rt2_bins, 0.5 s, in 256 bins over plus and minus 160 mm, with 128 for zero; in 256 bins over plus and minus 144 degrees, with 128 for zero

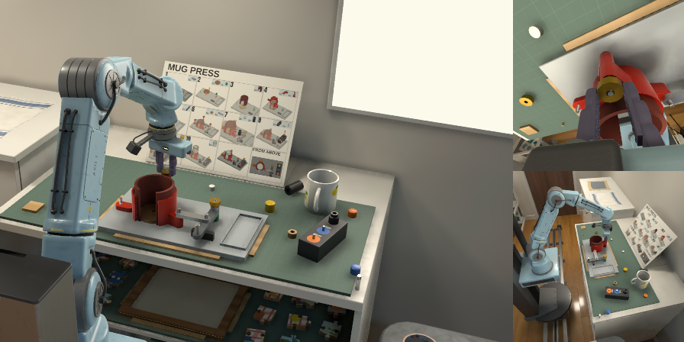R 572 23 977, 0 0 -100, -20 -98 0, 25. Base. Camera -823 -572 1762, 86 22 -46, 27 -96 5

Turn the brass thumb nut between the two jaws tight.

0 133 126 129 128 128 101 182 128 128 128
